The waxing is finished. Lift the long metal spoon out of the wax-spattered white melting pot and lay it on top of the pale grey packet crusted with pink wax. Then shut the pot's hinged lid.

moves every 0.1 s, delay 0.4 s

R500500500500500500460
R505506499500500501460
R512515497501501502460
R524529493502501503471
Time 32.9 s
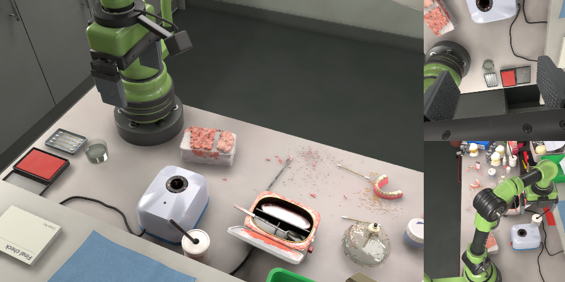C545 R469595371500600500459500409094

R534542490502501504500
R543553488503502505500
R548558487503502506500
R550561487503502507500
R551561487503502507500
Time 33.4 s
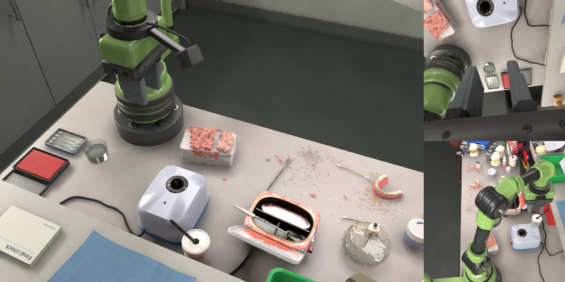C545 R473600369498600501458500409031

R551562487502502506500
R551562486502502506500
R546561487502502505500
R540559489
R531553492
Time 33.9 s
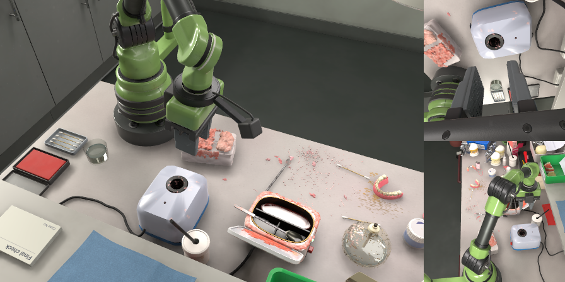C545 R492624364488599506456500410031

R523543494500500500500
R515530496
hold
hold
hold
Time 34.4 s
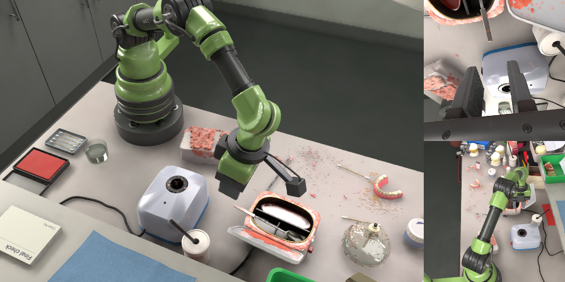C545 R509647359482598509454500411031

hold
R500502500
R499508500
R498516501
R497522502
R497524503
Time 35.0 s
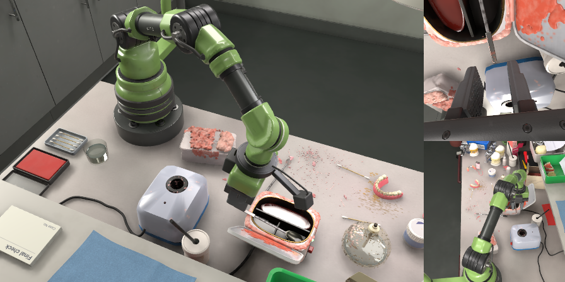C545 R512653359482598509454500411031

R497521502
R497518502
R498512501
hold
hold
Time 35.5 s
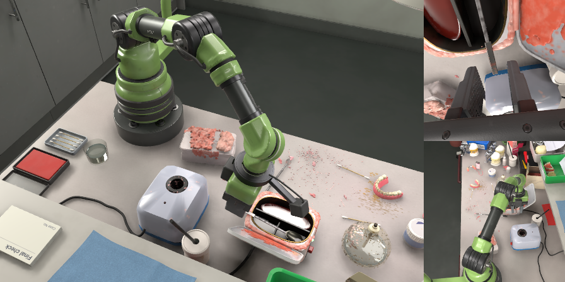C545 R511660359482598509454500411031

hold
hold
R500500500500500500468
hold
hold
hold
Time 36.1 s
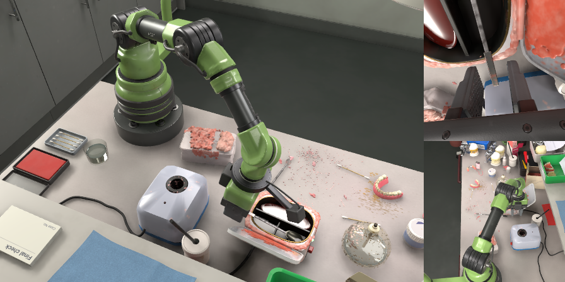C545 R510664360483598509454500411031

hold
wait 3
R499488500
R498476501
R497462504500502500500
R495456511500506500500
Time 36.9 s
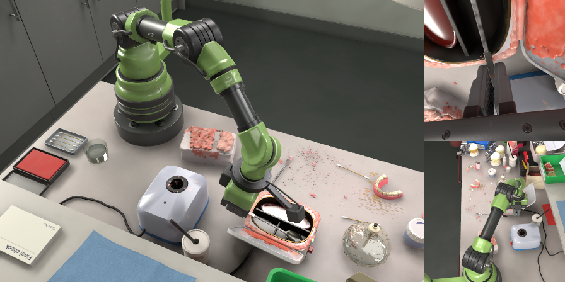C545 R510664360483598509454500411006

R495462526499517499500
R494473543497528498500
R494485555497536497500
R494491560496540496500
R495495561497542496500
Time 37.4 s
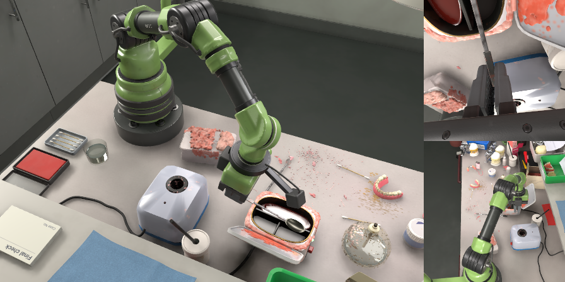C545 R509652361483598509451500413006

R495496561497542497500
R494499561497543498500
R494502561496542499500
R493506561495543499500
R493508561495542500500
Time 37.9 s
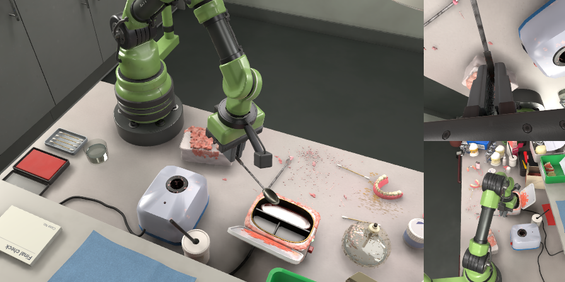C545 R507646383493599510415499447006

R493509561495543500500
R493510559496541500500
R494516551496536500500
R495524541497529500500
R497530526498519500500
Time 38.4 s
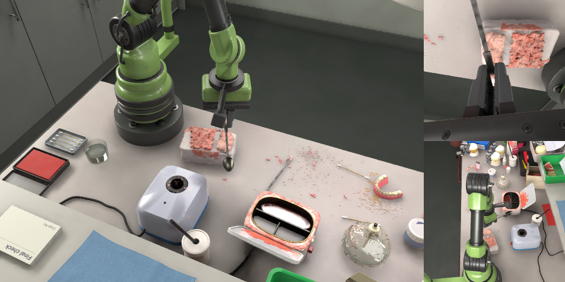C545 R505648407499600505400499503006

R499531514
R500522505
R500512502
hold
hold
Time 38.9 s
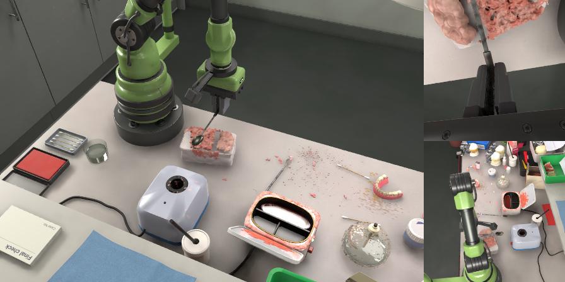C545 R503656425500600500410500544006

hold
hold
R501506499
R501511499
R501515499
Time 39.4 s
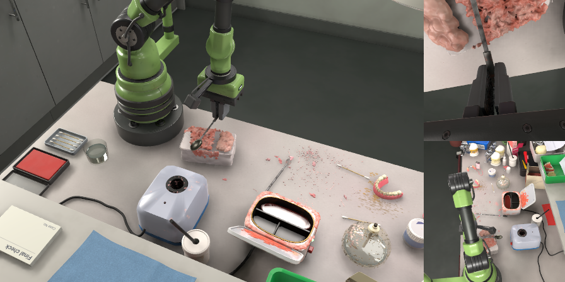C545 R503660426500600500411500545006

R500515499
R500511499
hold
R500502500
hold
hold
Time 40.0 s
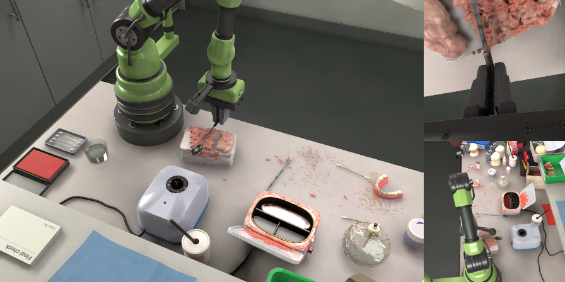C545 R503664425500600500411500545006

R500500500500500500536
hold
hold
hold
hold
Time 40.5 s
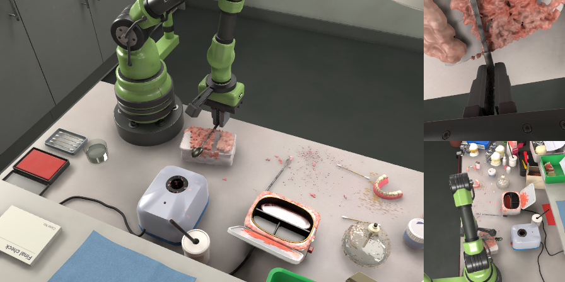C545 R503666425500600500411500545009

hold
R500488500
R500474499
R501457495500497500500
R502448487500492500500
R504451468498481500500
R505458449497471500500
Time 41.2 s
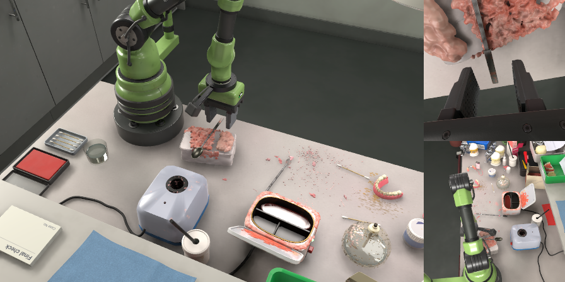C545 R503664425500600500411500546042

R506466435495464500500
R507470429495460501500
R507472427495459501500
R508473426495458501500
R508478423495458500500
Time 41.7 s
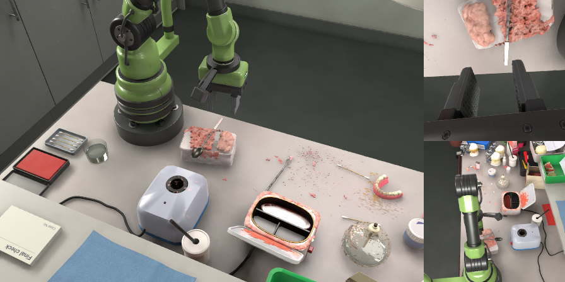C545 R505646415501600499403501526042

R509484420495458499500
R510491417495459498500
R510496415495459497500
R510500417495460497500
R509501420496462497500
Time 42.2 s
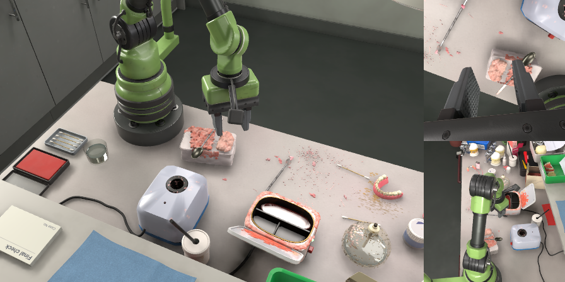C545 R508635385503600494405501470042

R508504428496468498500
R507508436497475498500
R506513448497483499500
R505517458498490499500
R503516471
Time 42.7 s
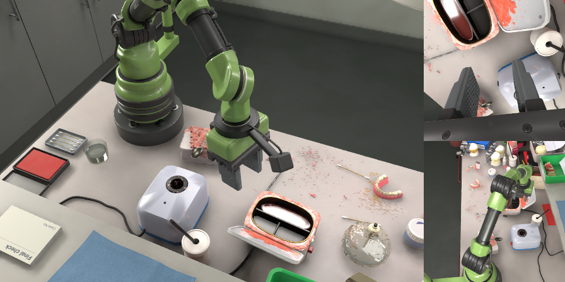C545 R512634353511599493435501424042

R501511483
hold
R500502497
hold
hold
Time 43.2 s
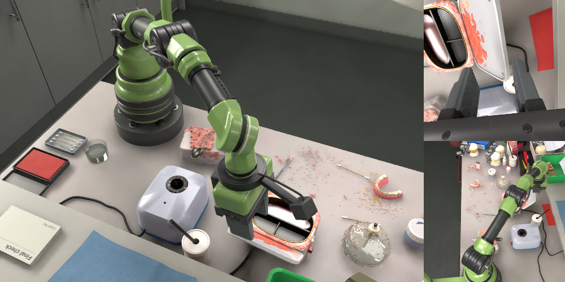C545 R514639334513599493451501413042

R500510500
R500519500
R500526501
R501525502
R505513508499500501500
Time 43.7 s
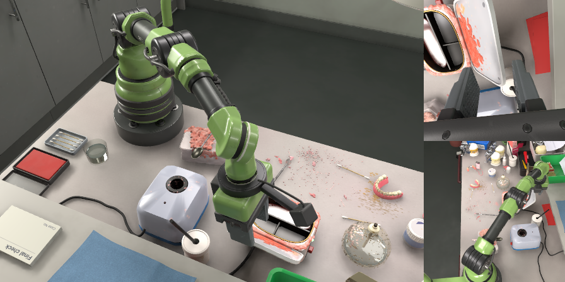C545 R514640333514599492451500413042

R509500516497500503500
R514490524493500507500
R516488529489500510500
R518490532487500512500
R518494533486501513500
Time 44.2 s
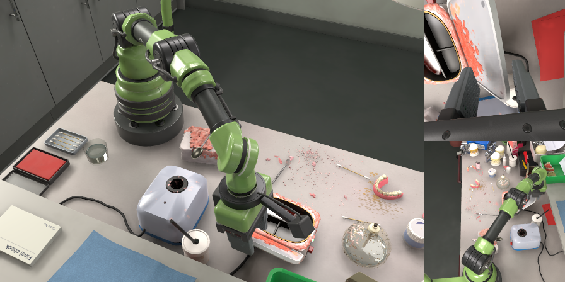C545 R514648335513599492451499413042

R518498532487501513500
R517504530487501512500
R515510527488501511500
R513515524488501510500
R511518520489502510500
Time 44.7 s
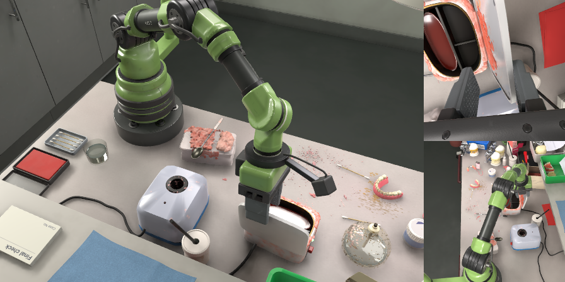C545 R521644346498597476452478415042

R510520517490502509500
R508520514490502509500
R507520512491501508500
R506518511491501507500
R506517511493501506500
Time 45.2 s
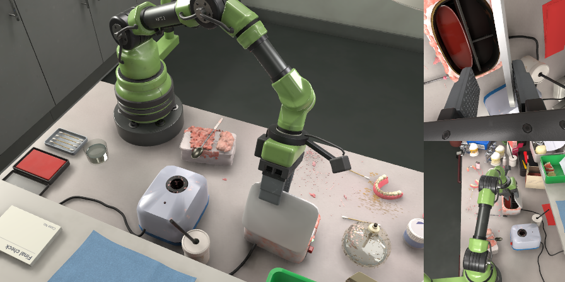C545 R527649356483590461456457421042

R507513512495501504500
R507508514497500503500
R509500515498500501500
R509495516
R507494512
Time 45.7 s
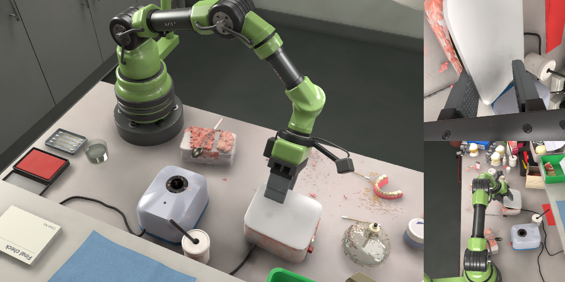C545 R530656361472582450459443428042

hold
hold
hold
hold
R499487505
